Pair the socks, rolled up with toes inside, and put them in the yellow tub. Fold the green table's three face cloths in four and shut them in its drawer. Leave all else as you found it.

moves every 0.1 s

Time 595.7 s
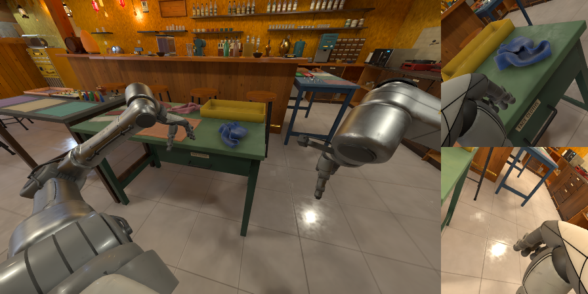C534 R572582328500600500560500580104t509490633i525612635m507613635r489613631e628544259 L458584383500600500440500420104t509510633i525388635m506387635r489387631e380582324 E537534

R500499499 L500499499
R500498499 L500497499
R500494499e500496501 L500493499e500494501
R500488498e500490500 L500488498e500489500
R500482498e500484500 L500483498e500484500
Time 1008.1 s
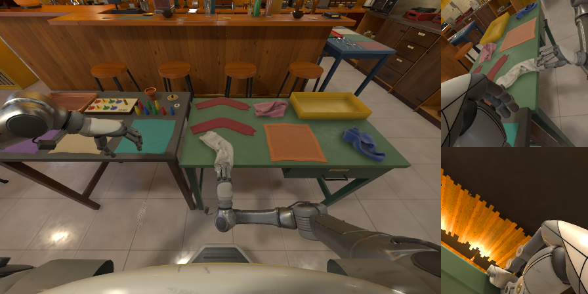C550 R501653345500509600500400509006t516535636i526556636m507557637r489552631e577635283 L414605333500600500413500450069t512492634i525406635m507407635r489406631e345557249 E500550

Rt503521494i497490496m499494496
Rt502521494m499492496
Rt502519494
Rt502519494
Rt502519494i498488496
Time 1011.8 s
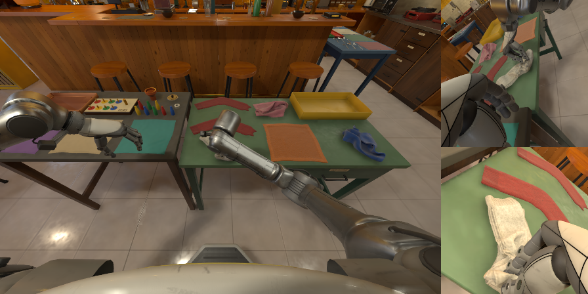C551 R501640360500596473499527596002t516537636i524555636m506557637r489552631e570621304 L414605333500600500413500450069t512492634i525406635m507407635r489406631e345557249 E500550

R501501510483500500500t503524491e491481521
R501502510483500500500t503524491e497475525
R502502510483500500500t503524492e499473525
R501503510482500500500t503524492e496473523
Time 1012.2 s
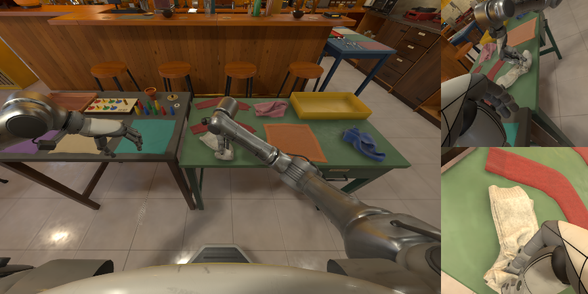C551 R501641363500586449499551586002t516537636i524555636m506557637r489552631e568613312 L414605333500600500413500450069t512492634i525406635m507407635r489406631e345557248 E500550

R501503509482500500500t503524492e494473522
R501503508483500500500t503524491e493473520
R501504507483500500500t503524491e491473519
R501505506483500500500t503524491e488472518
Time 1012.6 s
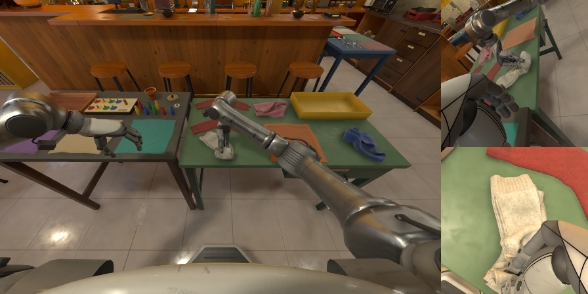C551 R501642365501570428499572570002t516537636i524555636m506556636r489552631e565601321 L414605333500600500413500450069t512492634i525406635m507407635r489406631e345557248 E500550

R501505505485500501500t503524492e486475516
R501504505488501501500t503524492e486477513
R501504503491501500500t503524492e487482510
R501502502494500500500t503525491e488486507
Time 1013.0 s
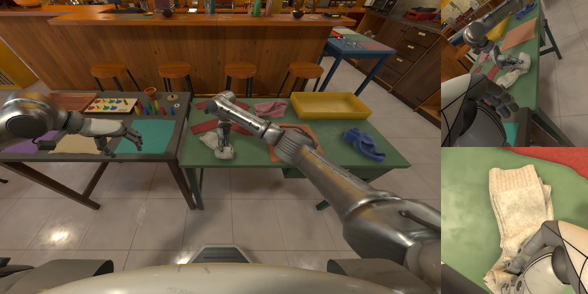C551 R501644367500556417500583556002t516537636i524555636m506556636r489552631e560592326 L414605333500600500413500450069t512492634i525406635m507407635r489406631e345557248 E500550

R501501500497500500500t503525491
Rt503525491
Rt503525491
Rt503525491
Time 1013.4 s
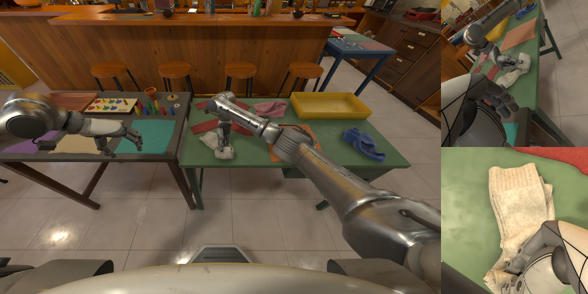C551 R501644367500555416500584555002t516537636i524555636m506556636r489552631e559591327 L414605333500600500413500450069t512492634i525406635m507407635r489406631e345557248 E500550

Rt503525491
R501498500t503525491
R501497500t503525491e497494504
R501496501499500500500t503525491e497490505
R501495501t503525491e496489505
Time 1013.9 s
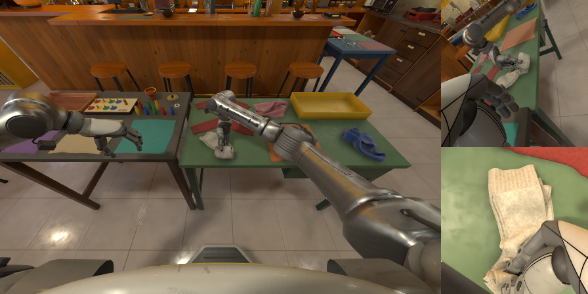C551 R501643368500554416500584554002t516537636i524555636m506556636r489552631e559589328 L414605333500600500413500450069t512492634i525406635m507407635r489406631e345557248 E500550

R501494502498500500500t503525491e493488505
R500494504t503525491
R500495505498500500500t503525491
R501496505498500500500t503525491
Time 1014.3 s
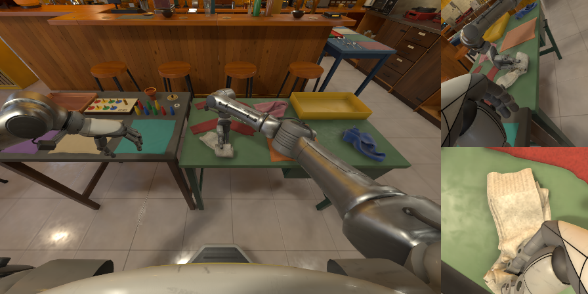C551 R501641370501552415500585552002t516537636i524555636m506556636r489552631e556585329 L414605333500600500413500450069t512492634i525406635m507407635r489406631e345557248 E500550

R502498505498500500500t503525491e486488504
R501500505498500500500t503525491e483486505
R500499506498500501500t503525491e479486505
R501500506498500500500t503525491
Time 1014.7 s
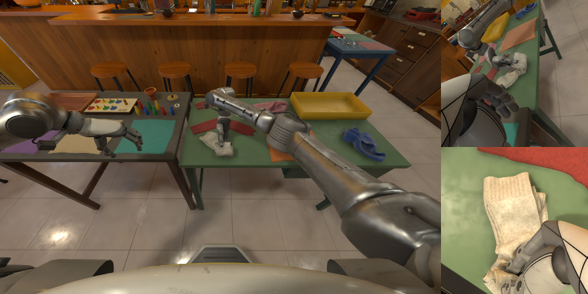C551 R501641372500549413499587549002t516537636i524555636m506556636r489552631e551581331 L414605333500600500413500450069t512492634i525406635m507407635r489406631e345557248 E500550

R501500505498500500500t503525491
R501501502t503525491
R501500501t503525491
R502500499t503525491
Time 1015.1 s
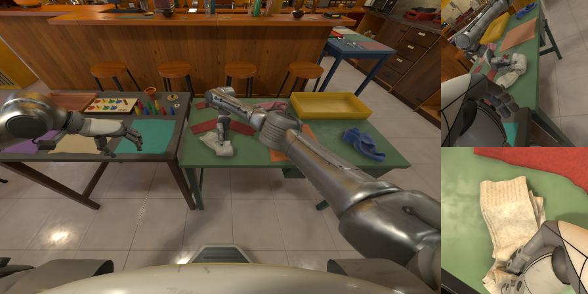C551 R501642375500547412499588547002t516537636i524555636m506556636r489552631e545578331 L414605333500600500413500450069t512492634i525406635m507407635r489406631e345557248 E500550

Rt503525491
Rt503525491
Rt503525491
Rt503525491
Rt503525491
R502498497t503525491
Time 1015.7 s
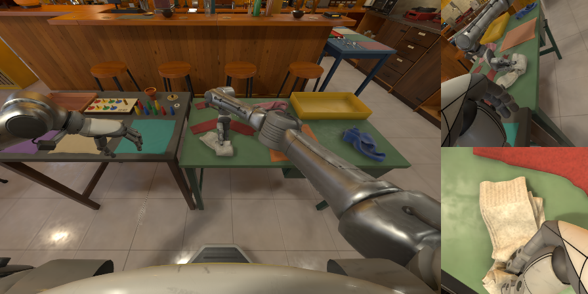C551 R501642375501547412500588547002t516537636i524555636m506556636r489552631e545578331 L414605333500600500413500450069t512492634i525406635m507407635r489406631e345557248 E500550

Rt503525491
Rt503525491
R501499497t503525491
Rt503525491
Rt503525491
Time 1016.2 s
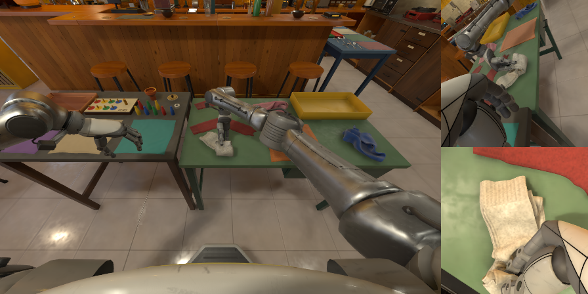C551 R501642374501547412500588547002t516537636i524555636m506556636r489552631e546579331 L414605333500600500413500450069t512492634i525406635m507407635r489406631e345557248 E500550

Rt503524492
R501498497t502520494i499492497m500495497r500502500
Rt502512497i500498499m500498499r500504500
R501497496t501504498i500507500m500504499r500509500
R501496496t501507498i500502499m500501499r500505500
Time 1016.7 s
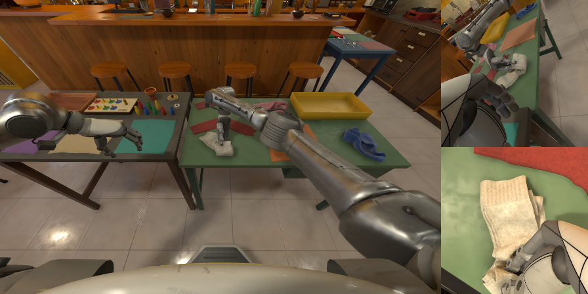C551 R501641374501547412500588547004t516538636i525558636m506558636r489556631e546579331 L414605333500600500413500450069t512492634i525406635m507407635r489406631e345557248 E500550

R501496496t501503499i499504499m500503499r500505500e503495501
R501496496501501500500t501503499e505493504
R501495497t500500499i499505499m500505499r500505500
R501495499501500500500t500501499i500502499m500502499r500502501
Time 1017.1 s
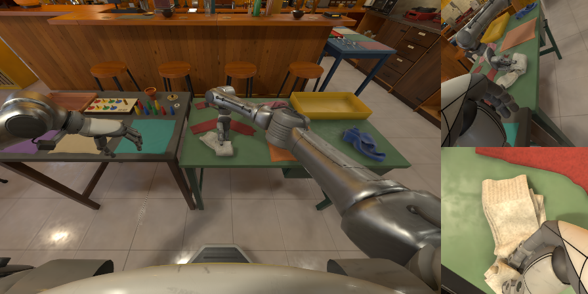C551 R501640373500548412500588548007t517540634i524563635m506562635r489562631e550577332 L414605333500600500413500450069t512492634i525406635m507407635r489406631e345557248 E500550

R501496504505500500500t500497499i500505499m500505499r500504501
R501495510509500500500i500502500m500502500r500503500
R501494514512500500500t499494500i500504501m500504501r500506500
R501493515514500500500r500504500
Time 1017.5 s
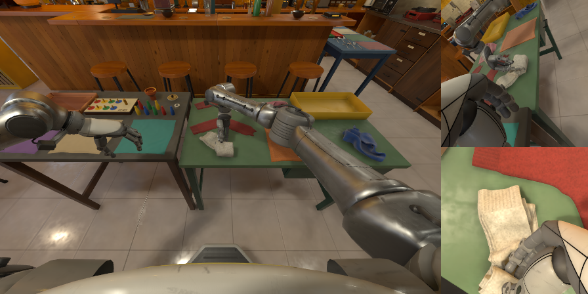C551 R501639378500557418500582557014t516536634i524567635m506567635r489566631e553576332 L414605333500600500413500450069t512492634i525406635m507407635r489406631e345557248 E500550

R502492511515500500500t499493501i500505501m500505501r500506500
R501490505516500501500t500497500i500501500m500502500r500502500
R501488499517500501500t499495500i500504500m500504500r500504500
R501487495517500500500t500499500i501500500m500501500r500501500
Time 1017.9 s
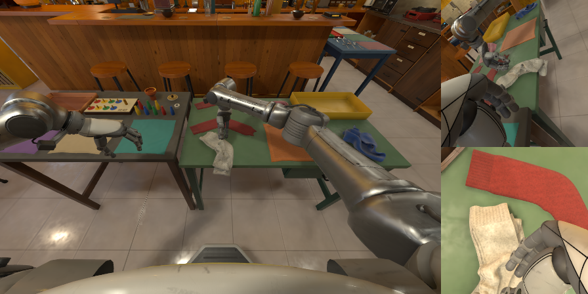C551 R501636381501574433500567574024t515531634i524571635m506571636r489571631e565576332 L414605333500600500413500450069t512492634i525406635m507407635r489406631e345557248 E500550

R501487494516500500500t499496500i500504500m500504500r500504500
R501488493516500501500t500499500i500501500m500501500r500501500
R501491493516500501500t499496500i500505500m500504500r500504500
R501494492516500500500t500499500i500501500m500501500r500501500
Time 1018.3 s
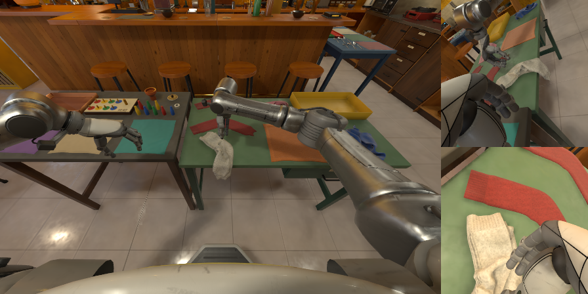C551 R501632380500588453500547588030t515528634i525574636m506574636r489574632e576577331 L414605333500600500413500450069t512492634i525406635m507407635r489406631e345557248 E500550

R502497491515500500500t499496500i500504500m500504500r500504500e517503495
R501498490516500500500t500499500i500501500m500501500r500501500
R501499490516500500500t499496500i500504500m500504500r500504500
R501500488516500500500t500499500i500501500m500501500r500501500
